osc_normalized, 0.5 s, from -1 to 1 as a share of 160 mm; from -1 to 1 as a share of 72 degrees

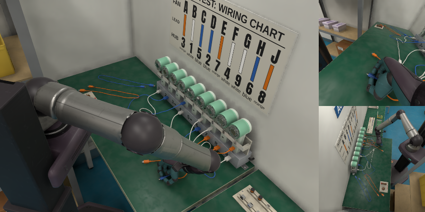R 137 -351 -2, -28 31 -91, 71 70 2, 4, tips 18 34 106, 18 61 107, 7 43 71, -9 41 63, -21 40 56. Base. Camera -459 -472 901, 73 17 -66, 24 -97 1

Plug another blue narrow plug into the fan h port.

[0.006, 0.000, 0.004, 0.017, -0.021, -0.017, 0.83, 0.000, -0.009, 0.000, 0.000, 0.006, 0.000, 0.000, 0.000, 0.000, -0.001, -0.004, 0.010, -0.002, 0.000, 0.014, 0.000, 0.000, 0.000]
